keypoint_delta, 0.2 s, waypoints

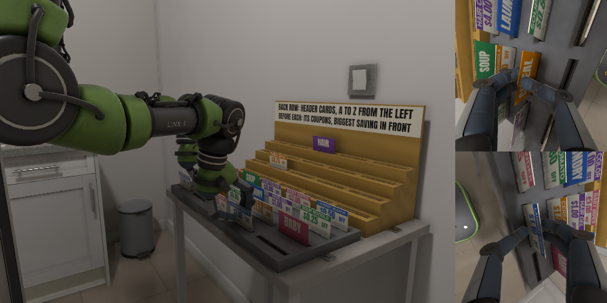R 15 271 648, 38 83 40, 77 -52 36, 20, tips 0 -13 146, 12 25 146, -12 25 146. L -44 271 864, 53 83 14, -68 52 -51, 0, tips 0 -8 136, 12 -21 147, -12 -20 147. Base. Camera 305, 0 20 98, 100 1 0

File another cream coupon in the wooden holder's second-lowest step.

R500500500504498502497502498t500500500i500500500m500500500 Lt500496497i500502499m500503499 B500500500
